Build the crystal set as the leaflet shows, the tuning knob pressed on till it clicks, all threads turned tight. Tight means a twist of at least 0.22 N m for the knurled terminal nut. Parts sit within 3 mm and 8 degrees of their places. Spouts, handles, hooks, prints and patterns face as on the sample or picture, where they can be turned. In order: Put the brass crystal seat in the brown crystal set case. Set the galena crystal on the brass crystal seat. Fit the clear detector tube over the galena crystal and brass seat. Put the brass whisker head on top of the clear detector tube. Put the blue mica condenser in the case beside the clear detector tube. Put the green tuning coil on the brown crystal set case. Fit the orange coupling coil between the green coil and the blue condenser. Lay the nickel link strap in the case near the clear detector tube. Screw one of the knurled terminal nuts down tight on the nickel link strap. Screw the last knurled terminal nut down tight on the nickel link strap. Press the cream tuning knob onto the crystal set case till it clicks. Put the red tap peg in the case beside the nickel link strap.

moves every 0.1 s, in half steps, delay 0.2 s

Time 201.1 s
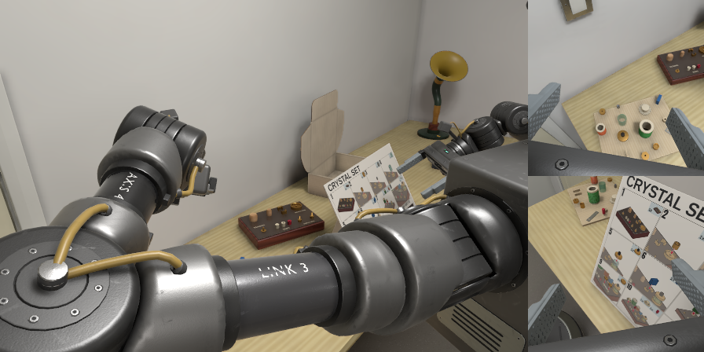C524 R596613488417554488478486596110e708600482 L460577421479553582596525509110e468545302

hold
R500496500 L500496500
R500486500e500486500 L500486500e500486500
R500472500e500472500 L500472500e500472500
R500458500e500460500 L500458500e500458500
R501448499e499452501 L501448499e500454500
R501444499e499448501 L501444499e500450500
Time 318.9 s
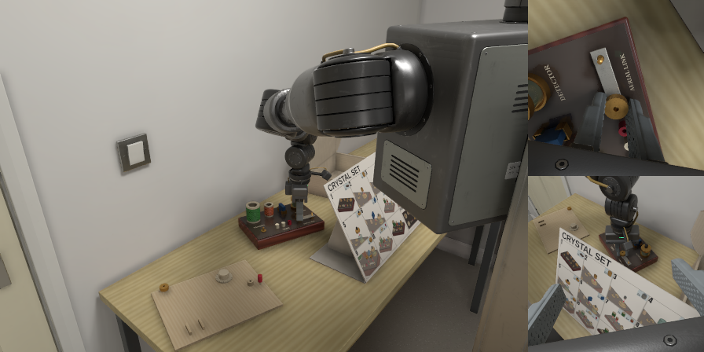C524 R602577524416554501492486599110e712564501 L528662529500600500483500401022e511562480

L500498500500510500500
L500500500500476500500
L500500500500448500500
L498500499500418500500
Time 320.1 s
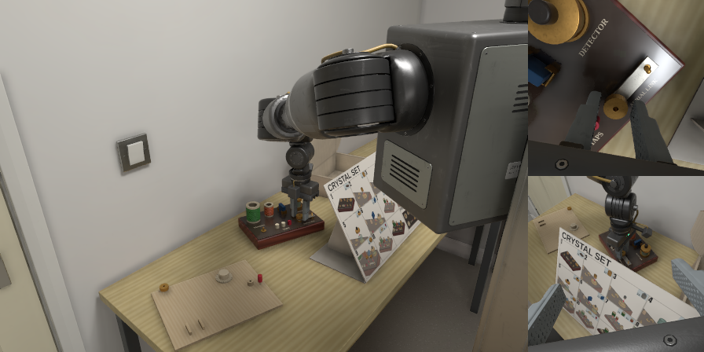C524 R602577524416554501492486599110e712564501 L528662529500600500590500456032e511566478

L502500501500384500500
L500500500500382500500
L501500498500384500500
L498500499500382500500
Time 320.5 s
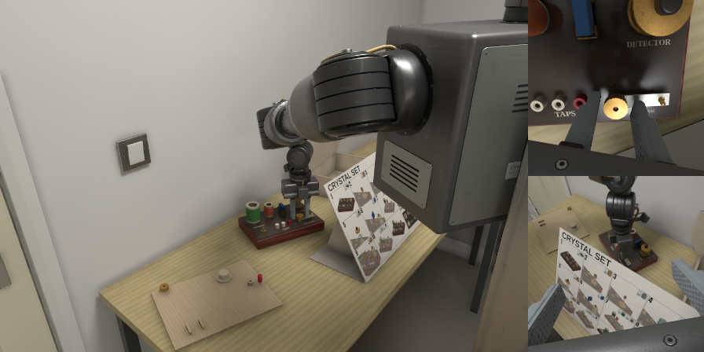C524 R602577524416554501492486599110e712564501 L528662529500600500594500535032e511570477

L500500500500382500500
L500500500500382500500
L500500500500384500500
L500500500500384500500
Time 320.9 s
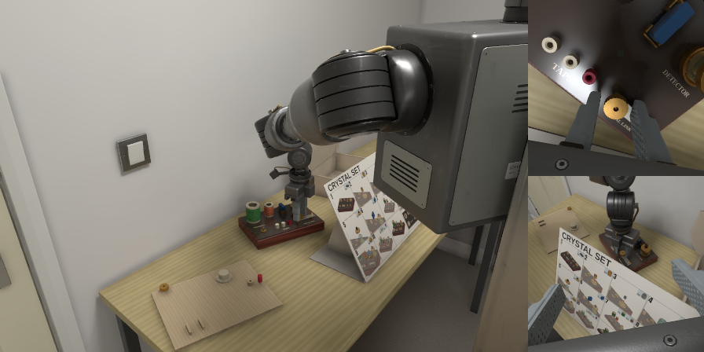C524 R602577524416554501492486599110e712564501 L528662530500600500547500588032e511572475

L500500500500384500500
L501500498500384500500
L500500500500384500500
L500500500500384500500
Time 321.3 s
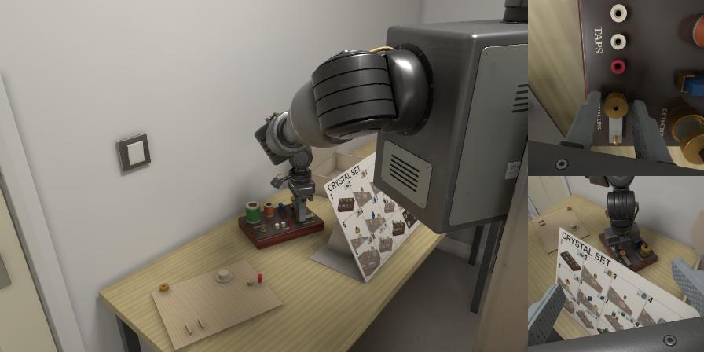C524 R602577524416554501492486599110e712564501 L528662529500600500468500595032e512575474

L498500499500384500500
L500500500500382500500
L500500500500382500500
L500500500500382500500
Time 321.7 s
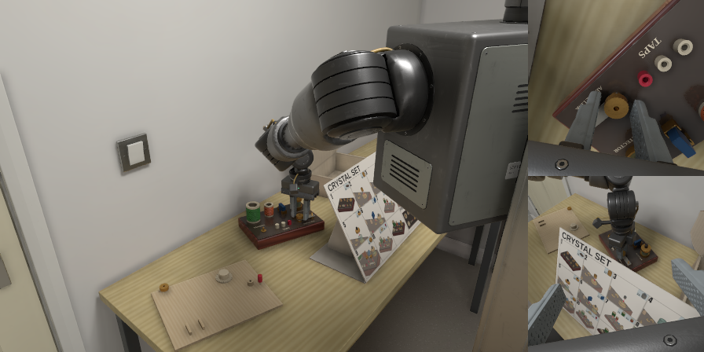C524 R602577524416554501492486599110e712564501 L528662530500600500409500542032e512578473

L500500500500384500500
L501500498500384500500
L500500500500384500500
L500500500500382500500
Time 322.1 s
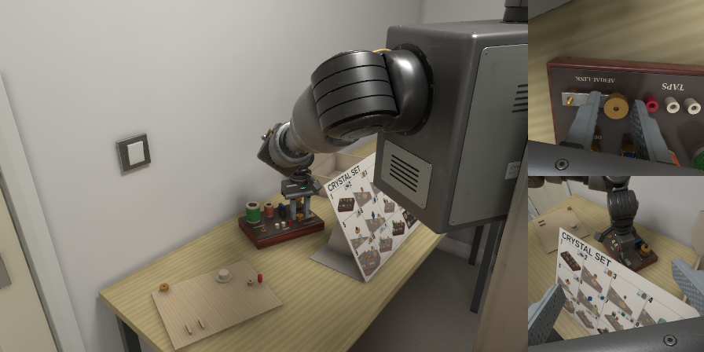C524 R602577524416554501492486599110e712564501 L528662529500600500407500463032e513581471

L500500500502386501500
L498500499502404501500
L498500499500428500489e512530481
L500500500500458500500
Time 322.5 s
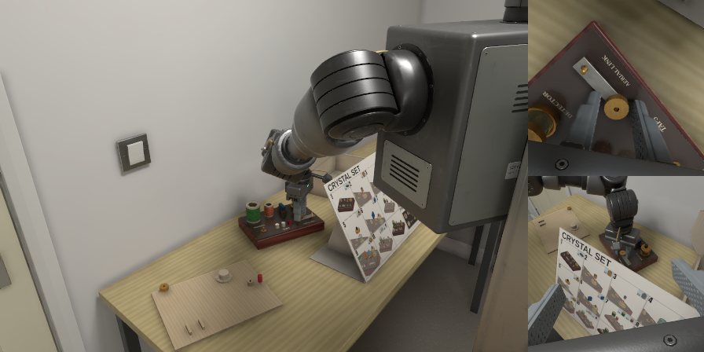C524 R602577524416554501492486599110e712564501 L528662529500600500469500405032e514586468

L501500498500482500500
hold
hold
hold
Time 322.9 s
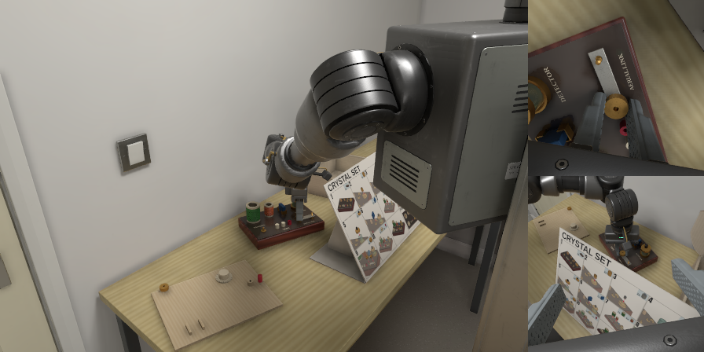C524 R602577524416554501492486599110e712564501 L528662529500600500488500401022e516589466

hold
L500500500500524500500e505510494
L500500500500552500500
L500500500500582500500
L500500500500600500500
L500500500500610500500
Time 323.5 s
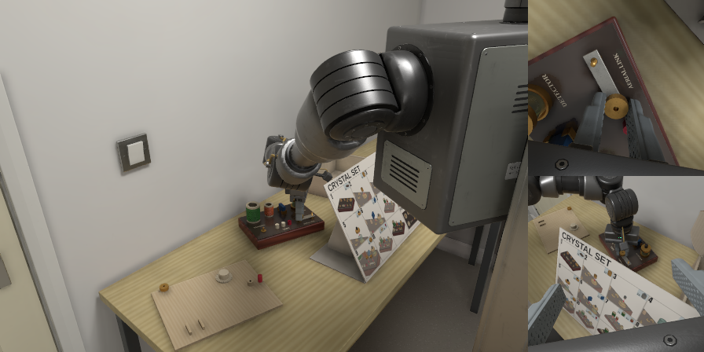C524 R602577524416554501492486599110e712564501 L528662529500600500472500404022e516590465

L500500500500612500500
L500500500500612500500
L500500500500612500500
L500500500500612500500
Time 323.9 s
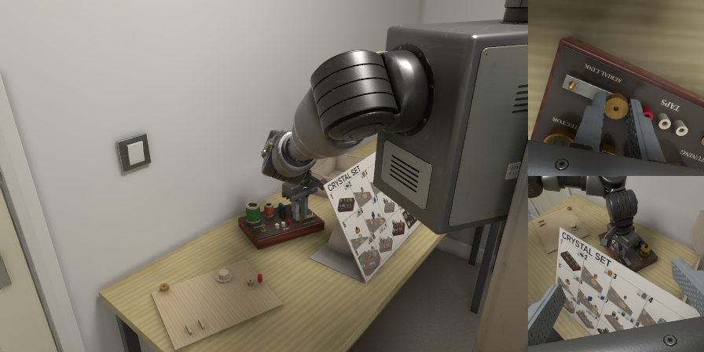C524 R602577524416554501492486599110e712564501 L528662529500600500415500448022e514585468

L500500500500612500500
L500500500500612500500
L500500500499612502500
L500500500499612502500
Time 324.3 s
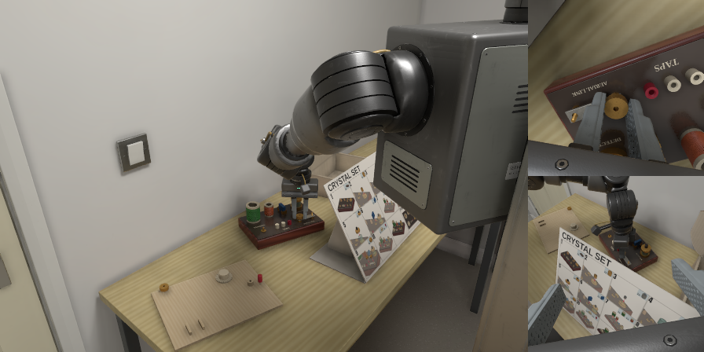C524 R602577524416554501492486599110e712564501 L528662529500600500403500524022e513582470

L500500500500612500500
L500500500500612500500
L500498500500612500500
L500498500500612500500
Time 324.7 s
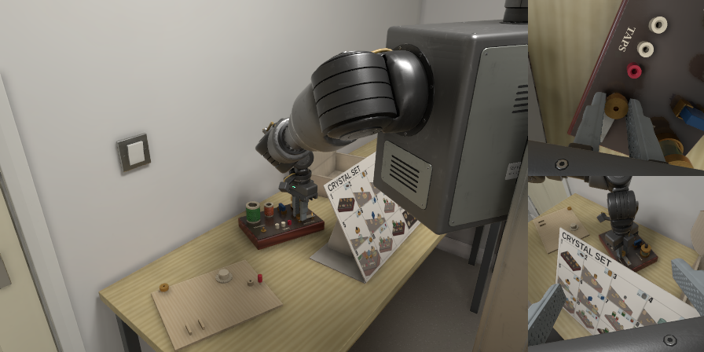C524 R602577524416554501492486599110e712564501 L528662529500600500457500590023e512578473

L500498500500612500500
L500498500500612500500
L500498500500612500500
L500498500502614501500
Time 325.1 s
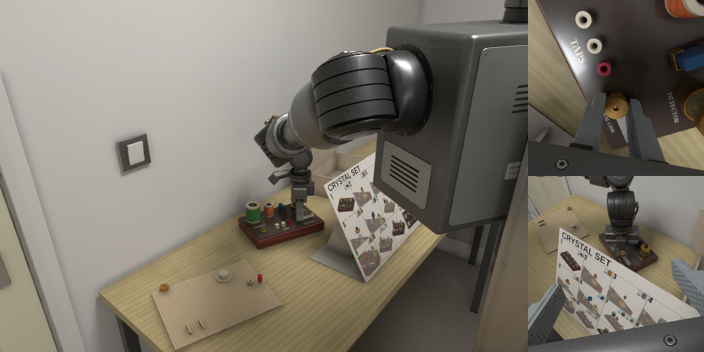C524 R602577524416554501492486599110e712564501 L528662529500600500532500595022e512575474

L500498500502612501500
L500498500500612500500
L500498500500612500500
L500498500500612500500
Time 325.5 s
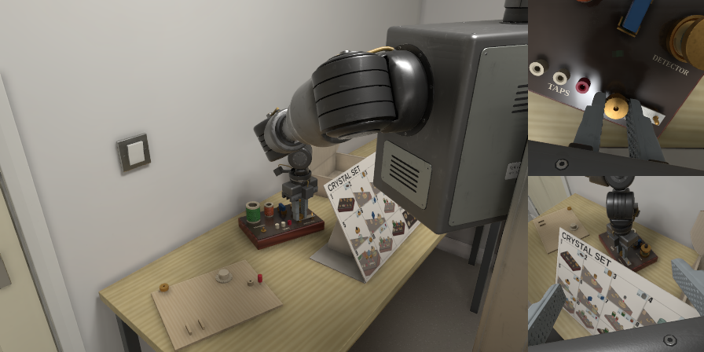C524 R602577524416554501492486599110e712564501 L528662529500600500585500552023e511573475

L500498500500612500500
L500498500500614500500
L500498500502610501500
L502498501502594501500
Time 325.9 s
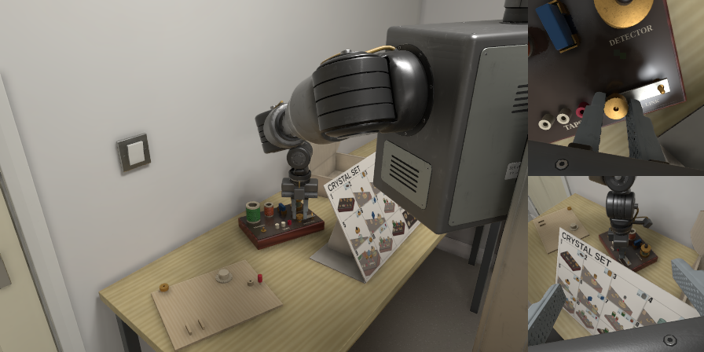C524 R602577524416554501492486599110e712564501 L528662529500600500597500477023e511570476

L500500500500574500493
L500504500500556500500
L500508500500548500500
L500510500500554500500
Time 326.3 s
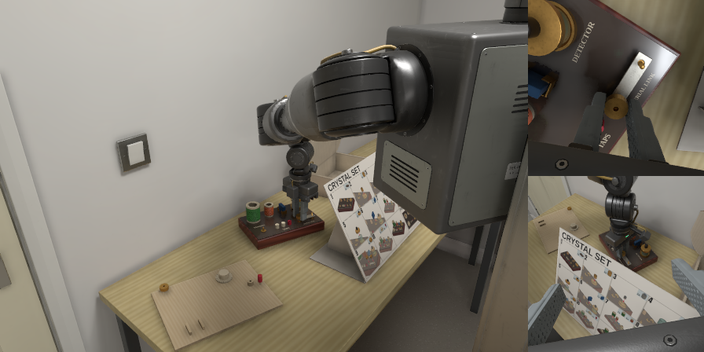C524 R602577524416554501492486599110e712564501 L528662529500600500559500419022e511567478

L500510500500564500500
L500510500500570500500
L500510500500572500500
L499510502500572500500e506478509
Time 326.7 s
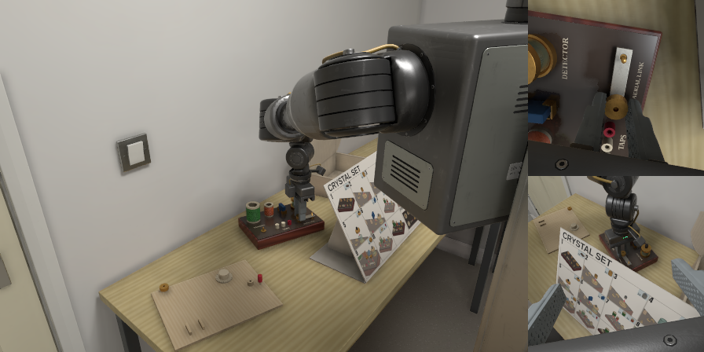C524 R602577524416554501492486599110e712564501 L528662529500600500524500403022e511565479

L499508502500572500500e506470512
L497508500502566501500e503474510
L499508502502552501500
L499506502500532500500
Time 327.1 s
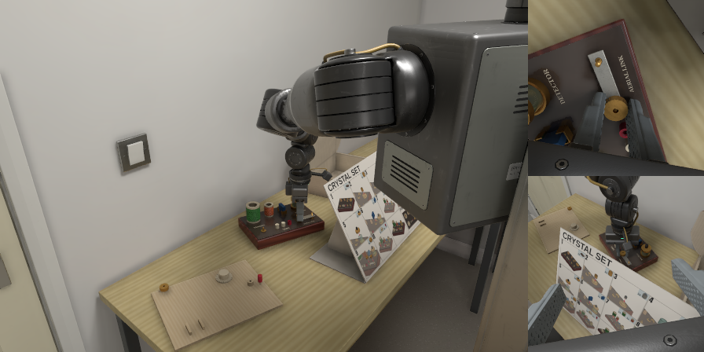C524 R602577524416554501492486599110e712564501 L528663529500600500476500403022e512559481

L499506502
hold
hold
L499500502500502500511
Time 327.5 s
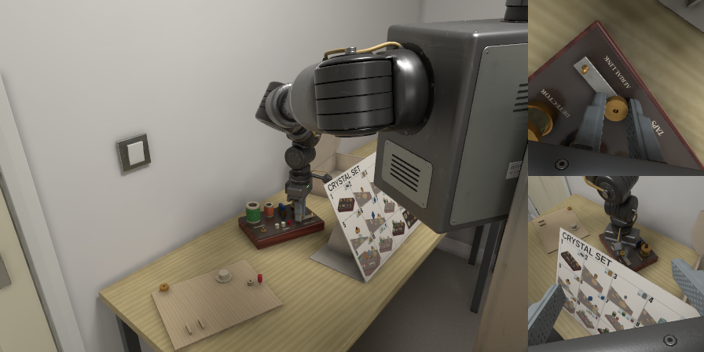C524 R602577524416554501492486599110e712564501 L528663529500600500459500409022e512558481

L499496502500498500500
L499496502500480500500
L499496502500460500500
L501500498500436500500
L501498498500418500500
